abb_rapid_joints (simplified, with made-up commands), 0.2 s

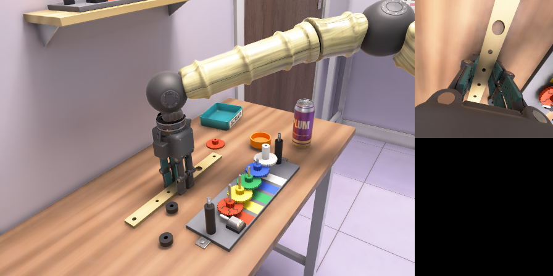R joints 114 11 67 80 -63 -78 -38, 805 107 19, 0 0 -100, -99 -15 0, 31. Torso joints 399. Camera 294 456 488, 65 -57 -50, -69 -72 -6
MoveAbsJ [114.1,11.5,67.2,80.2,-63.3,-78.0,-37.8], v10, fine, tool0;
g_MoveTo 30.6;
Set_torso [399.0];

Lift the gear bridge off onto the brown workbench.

MoveAbsJ [114.1,11.5,67.2,80.2,-63.2,-77.9,-37.8], v10, fine, tool0;
g_MoveTo 49.8;
